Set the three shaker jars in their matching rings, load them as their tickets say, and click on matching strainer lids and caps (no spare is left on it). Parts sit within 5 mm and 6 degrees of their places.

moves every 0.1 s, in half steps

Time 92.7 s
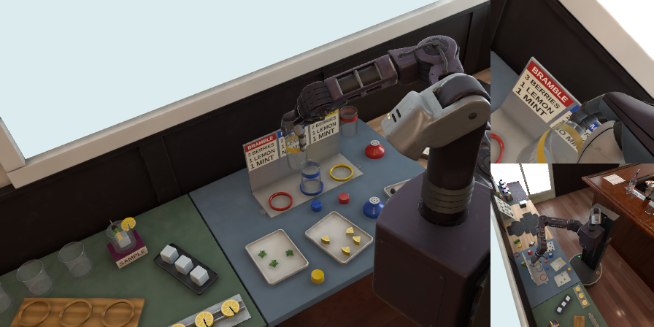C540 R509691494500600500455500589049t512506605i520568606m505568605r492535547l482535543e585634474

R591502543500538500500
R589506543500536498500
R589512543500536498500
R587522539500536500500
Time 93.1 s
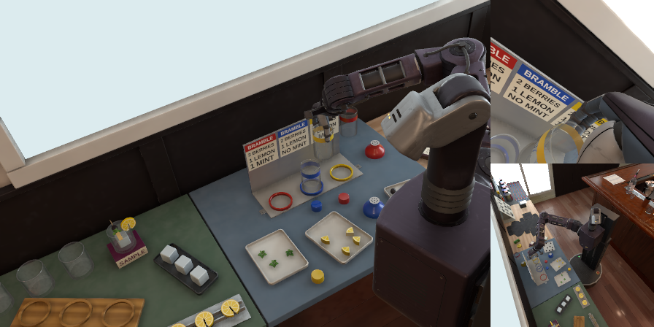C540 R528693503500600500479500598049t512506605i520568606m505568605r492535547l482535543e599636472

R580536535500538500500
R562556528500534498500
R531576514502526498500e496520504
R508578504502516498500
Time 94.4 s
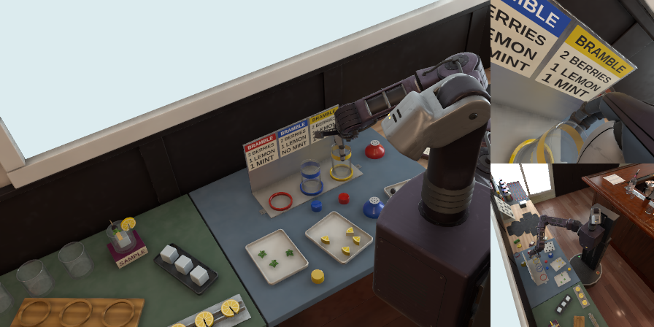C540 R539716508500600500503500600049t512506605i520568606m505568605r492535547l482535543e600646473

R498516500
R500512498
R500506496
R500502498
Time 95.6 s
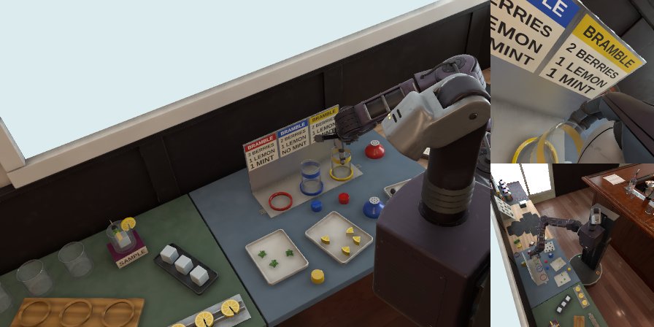C540 R539719508500600500503500600052t512504605i520569606m505569606r492535547l482535543e599647473

Rt500496500i500505500m500505500
Rt500489500i500514500m500514500r500499503l501498502
Rt500493500i500511500m500512500l500499502
Rt500498499m500507499r500499506l500498505
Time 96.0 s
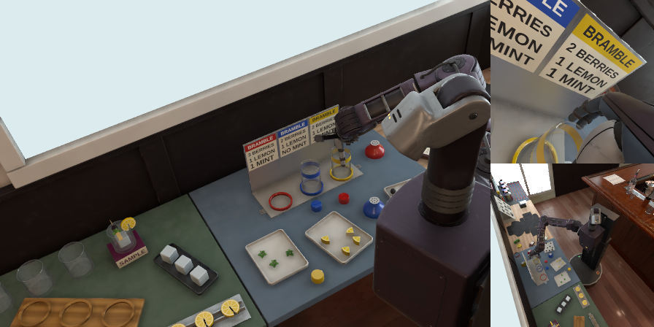C540 R539719508500600500503500600074t512495605i520581606m505581606r492534550l482534545e599647473

Rt500502500l500499503
hold
Rr500500503l501500503
Rr500500502l500500501
Rl500500501
R500496498l500500501
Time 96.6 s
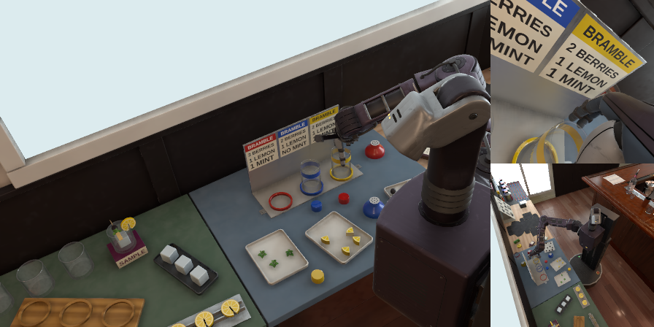C540 R539719508500600500503500600072t512497605i520582606m505582605r492534555l482533549e599647473

R500478498
R500456498500502502500
R504434498502508506500
R512424501502516508500
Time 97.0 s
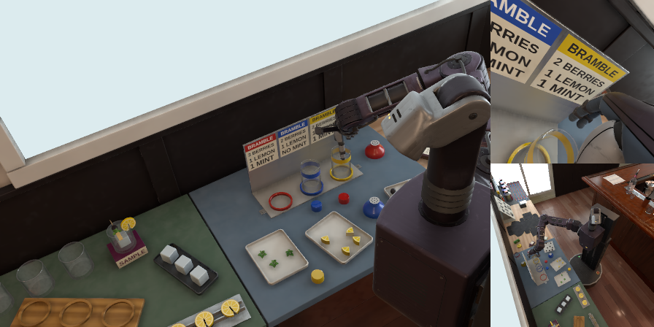C540 R539711509498600501505499600072t512497605i520582606m505582605r492534555l482533550e602644473

R539436518505524512500
R564460536505528514500
R570476558505530516500
R559484573505530516500e531504488
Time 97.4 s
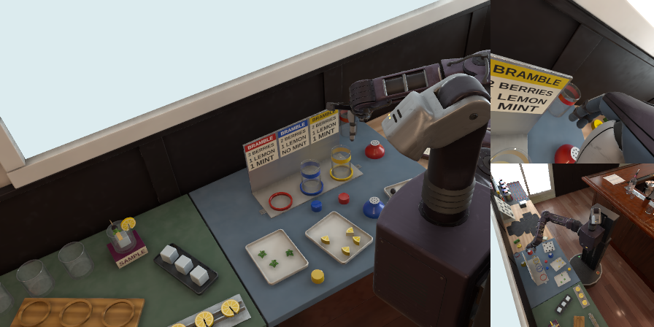C540 R550701516489599505524498597072t512497605i520582606m505582605r492534555l482533550e612644469

R543490584507530516500e506498498
R533496588507532514500
R524500591507532514500
R514504591507530516500
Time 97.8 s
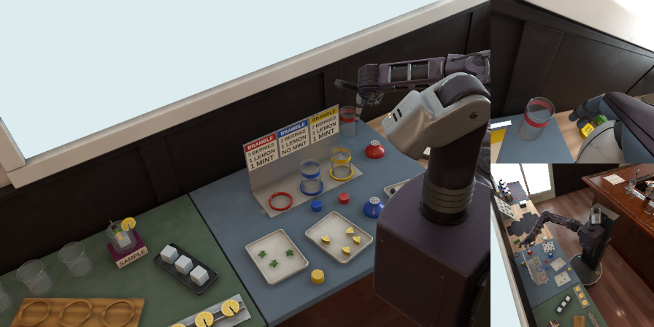C540 R558700534480597512546498589072t512497605i520582606m505582605r492534555l482533550e611644470

R500510592507530516500
R487516589507530514500
R472528574507522510500
R463538556504512506500
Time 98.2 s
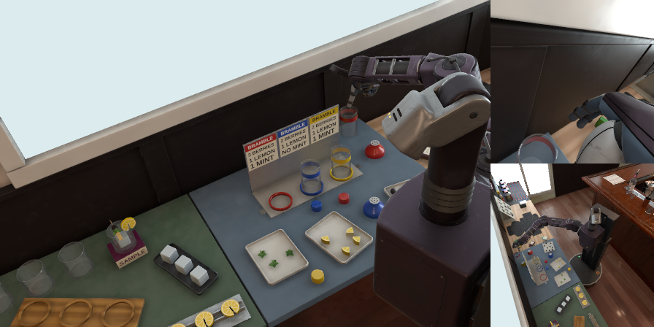C540 R556704553474594520562500578072t512497605i520582606m505582605r492534555l482533550e596647474

R474544528
R488544507
R498528498502500500500
hold
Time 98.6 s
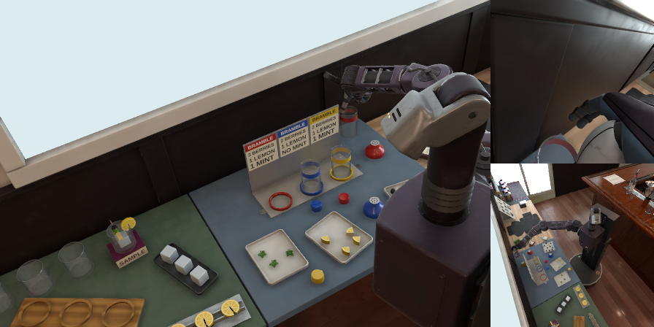C540 R553712557474594521564500577072t512497605i520582606m505582605r492534555l482533550e588652475

R498500496
hold
R498502498
R498518498
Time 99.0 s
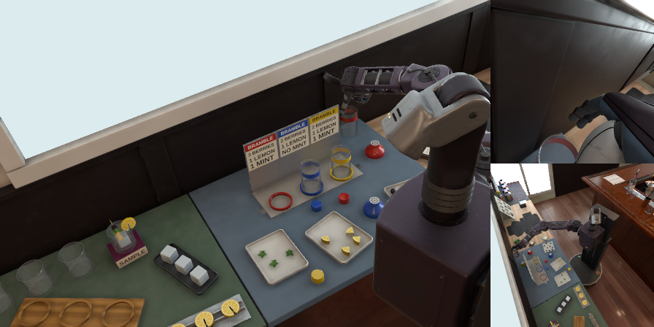C540 R553712557474594522564500577072t512497605i520582606m505582605r492534555l482533550e587653475

R498534496
R498538496
R500528498
R500516498
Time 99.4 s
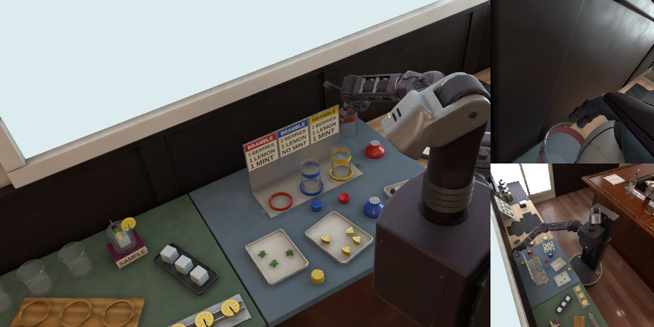C540 R553719557474594522564500577072t512497605i520582606m505582605r492534555l482533550e585656475

hold
hold
hold
Rt500504500i500496500m500494501
hold
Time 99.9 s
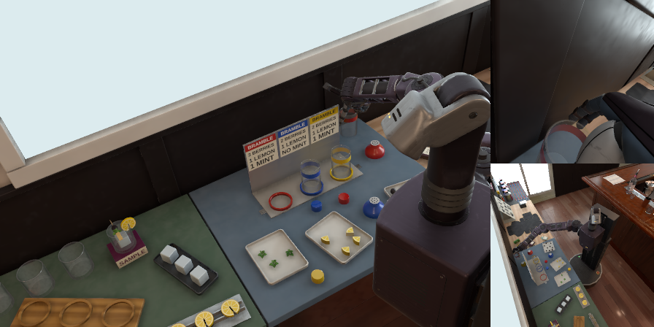C540 R553720557474594522564500577067t512499605i520580606m505579605r492534555l482533550e585657475

Ri500496500m500495500
Rt500503500i500496500m500496500
Rt500503500i500496500m500495500
Rt500503500i500496500m500495500
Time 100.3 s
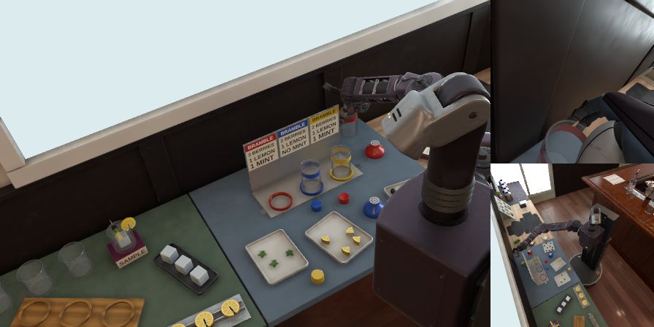C540 R553720557474594522564500577058t512503605i520575606m505573606r492534555l482533550e585657475

Rt500503500i500496500m500495500
Rt500503500i500496500m500495500
Rt500503500i500496500m500501500
Rt500498500i500496500
Ri500496500
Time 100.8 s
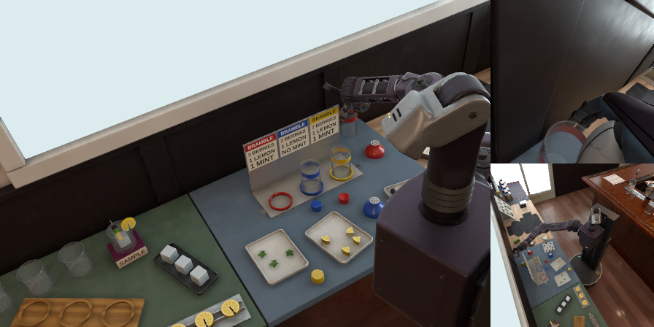C540 R553720557474594522564500577053t513505605i520570606m505571606r492534555l482533550e585657475

Rt500502500i500499500m500498500
Rt501510500i499497500m500494499r500500499l500500499
Rt501518499i499494499m500491498r500500497l501500498
Rt501519499i499491499m500491498
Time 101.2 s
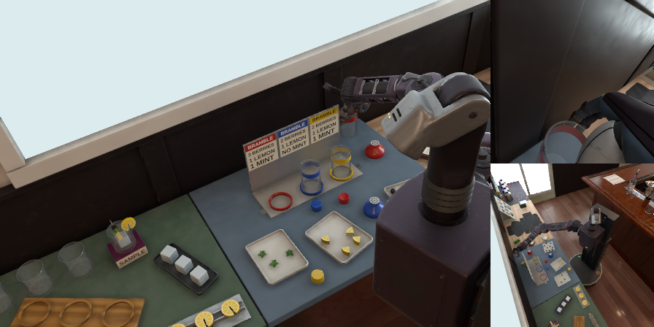C540 R553720557474594522564500577051t513505605i520569606m505569605r492534555l482533549e585657475

Rt501518498i499490499m500490498l501500498
Rt500518498i499490499r500500498l500500498
Rr500500498l500500498
Rr500500498l500500498
R500484496
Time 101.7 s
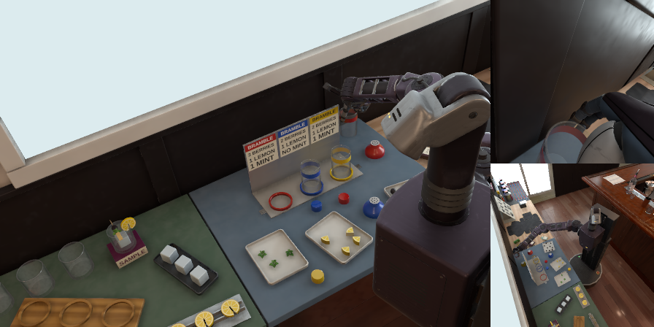C540 R553720557474594522564500577049t512506605i520568605m505569605r492534551l482533546e585657475

R500462496r500500498l500500498
R502434498
R502408496
R500394496500496500500t502519498r499501499l500501499
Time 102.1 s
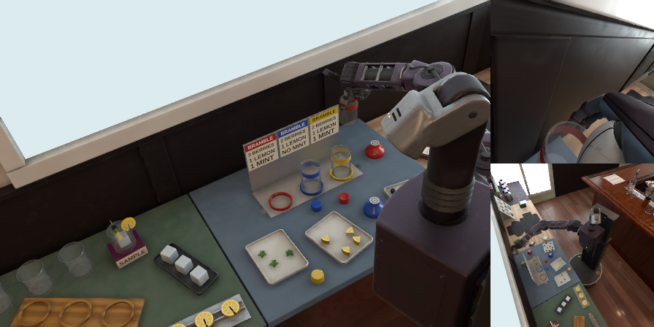C540 R553706557474594522564500577049t512506605i520568605m505569605r492533549l482533544e588651475

R500388498500488500500
R505396486500482500500
R516416465500480500500e563456486
R520440437500480500500r500501499l500501499e585470479
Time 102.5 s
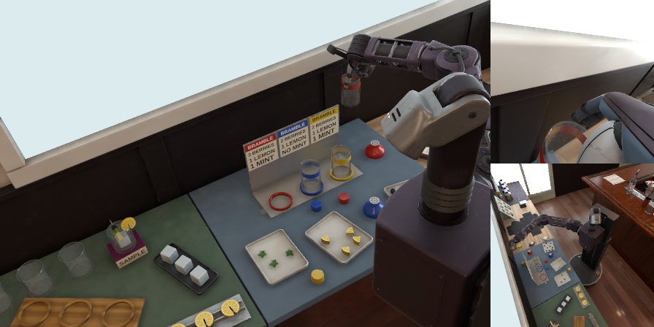C540 R555686552471594518553500585049t512506605i520568605m505569605r491534548l482534543e598641473

R517464411500482500500
R504480396500482500500
R487488389500480500500
R471494390498480500500
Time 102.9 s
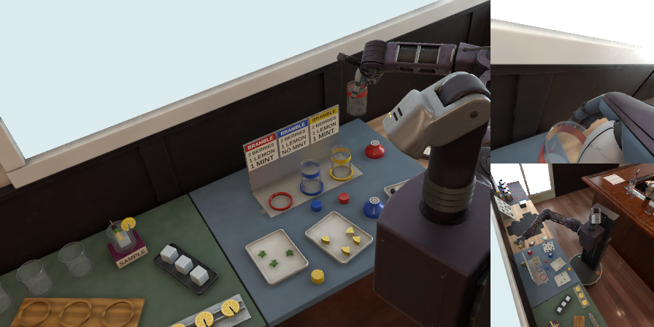C540 R554682531469594515541499591049t512506605i520568605m505569605r492535547l482535543e615640467

R459498394498482500500
R450504399498482500500
R442506401498480500500
R434508404498480500500e482486507
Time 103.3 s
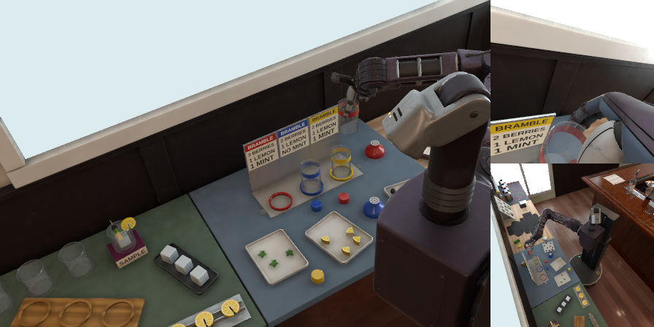C540 R543683511467594510529499596049t512506605i520568605m505569605r492535547l482535543e617641466

R428512410498480500500e467474512
R423514417498480500500e451474517
R419518421498480500500e437468518
R416522429500482500500e423464517
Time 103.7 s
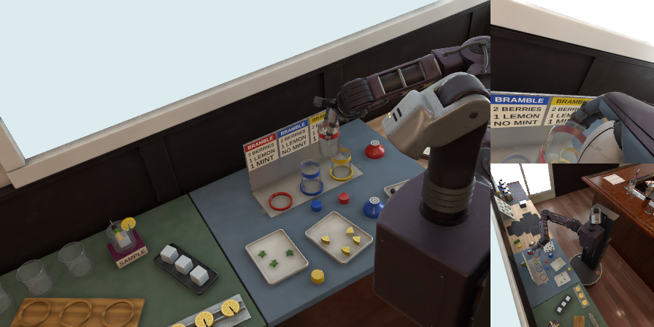C540 R527687494466594505515500599049t512506605i520568605m505569605r492535547l482535543e607635470

R410524437500480500500e417474517
R407528446500480500500e409490516
R405532458498480502500e406498510
R402538472500484502500e402510506
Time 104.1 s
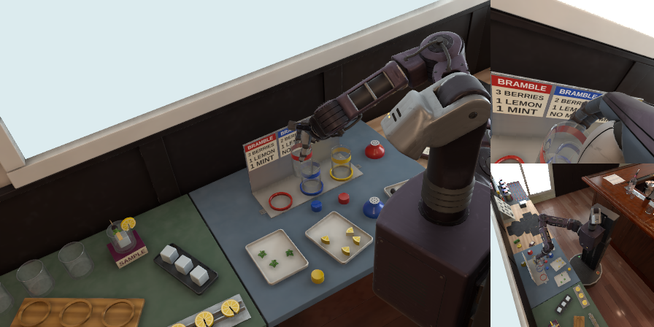C540 R507693484466594500501500600049t512506605i520568605m505569605r492535547l482535543e588632473

R401544488500490500500
R418556499500494500500
R448570505
R478572505
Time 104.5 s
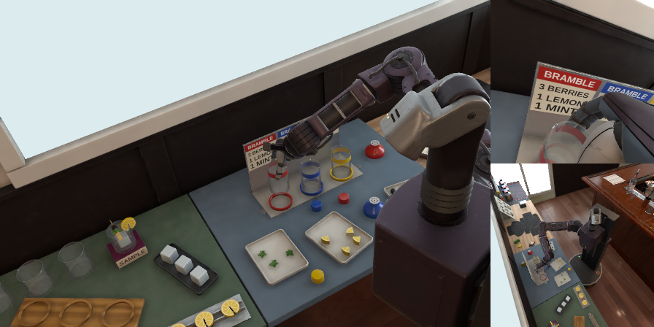C540 R493704484466594499498500600049t512506605i520568605m505569605r492535547l482535543e570638474

R496562502
R502542500
R500518498
hold
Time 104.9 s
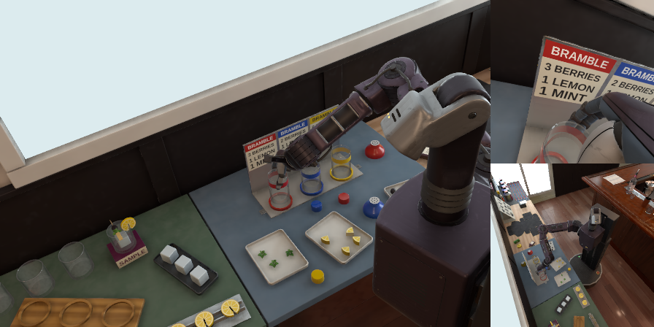C540 R492714484466594499498500600049t512506605i520568605m505569605r492535547l482535543e568644474

hold
hold
R500506500
R500514502
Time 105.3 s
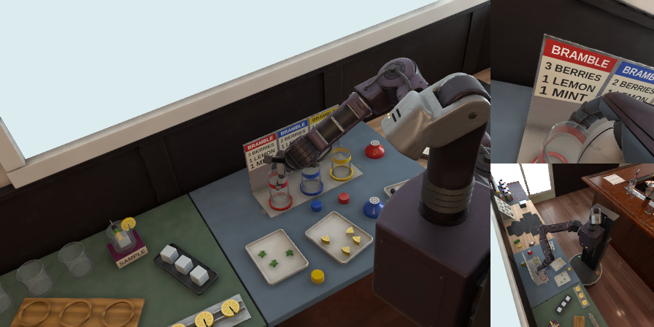C540 R492715485466594499498500600049t512506605i520568605m505569605r492535547l482535543e568645474

R500518500
R500516498
R500512498
R500508498
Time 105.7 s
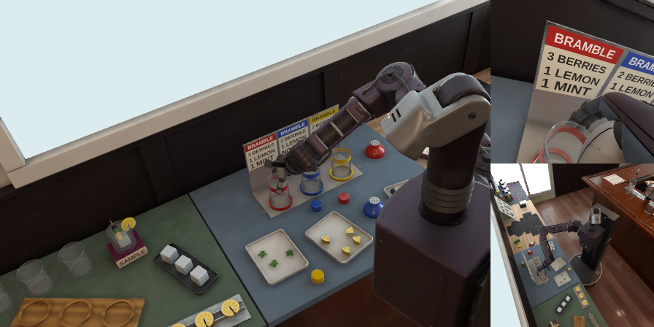C540 R492719485466594499498500600049t512506605i520568605m505569605r492535547l482535543e567647474

hold
hold
hold
Rt500509500i500495500m500495500
Rt500501500i500499500m500499500
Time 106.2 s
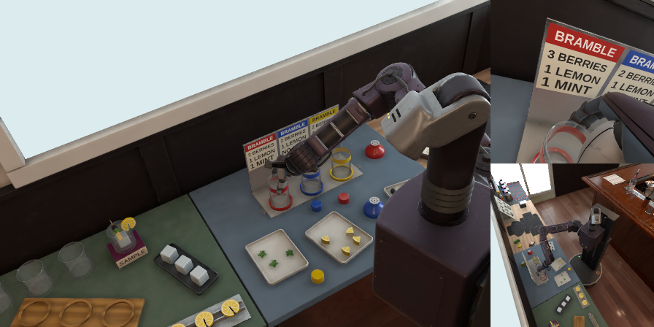C540 R492719485466594499498500600050t512506605i520568606m505569606r492535547l482535543e567647474

Rt500498500i500502500m500502500
Rt500496500i500504500m500504500
Rt501490500i500513500m500512500r500500501l500500501
Ri500512500m500511500l500498504
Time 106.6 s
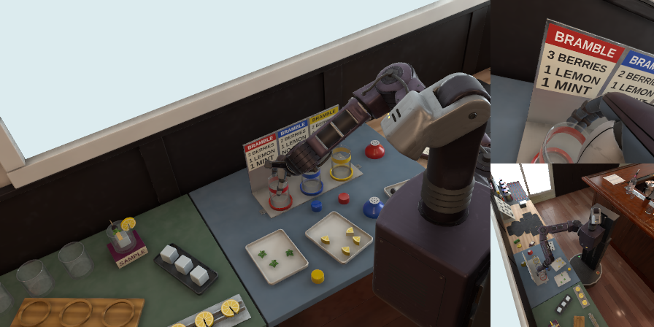C540 R492719485466594499498500600067t512498605i520577606m505577606r492535548l482535543e567647474

Rt500496500r500499505l500499503
Rt500501500r500499504l501498503
Rl501499504
Rr500500502
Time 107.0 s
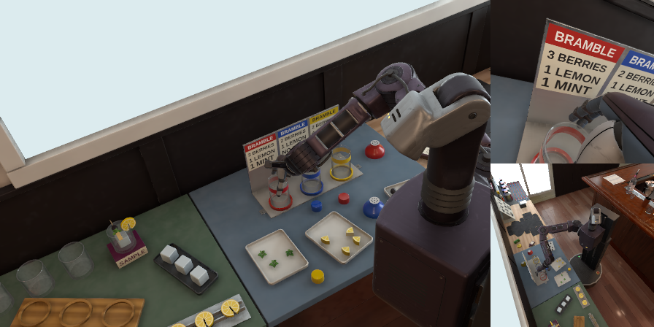C540 R492719485466594499498500600072t513497605i520582606m505582605r492534552l482533547e567647474

hold
Rr500500502
Rl500500501
R500488498r500500502
R502470498
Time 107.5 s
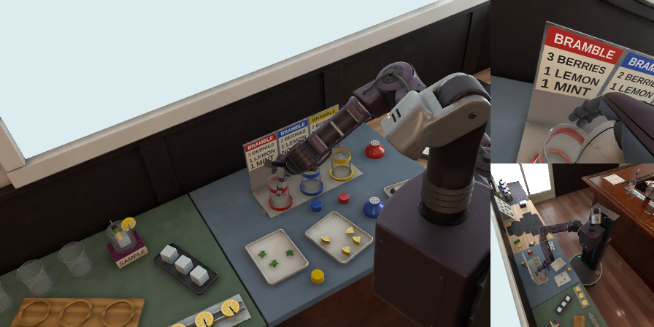C540 R492717485466594499498500600072t513497605i520582606m505582605r492534555l482532550e567647474

R502456496e508470500
R502448496e506464498
R500458496
R500478498
